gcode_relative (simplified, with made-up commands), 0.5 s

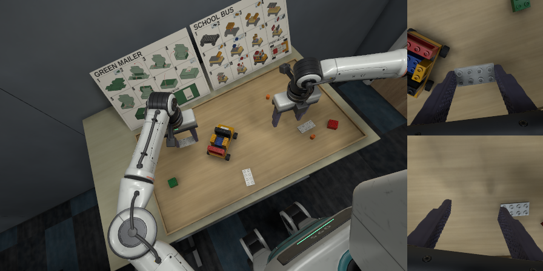R 451 -217 99, 0 1 -100, -30 -95 -1, 78. L 582 138 127, 1 0 -100, 27 96 1, 63. Base. Camera 240 125 811, 42 -7 -90, -50 -85 -17

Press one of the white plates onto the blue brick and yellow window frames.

T1 G91 G1 X-35.9 Y-77.3 Z-23.8 A0.1 B-0.1 C12.0 S77.6
T2 G91 G1 X-32.0 Y-62.1 Z9.8 A-0.5 B0.1 C-21.0 S52.8
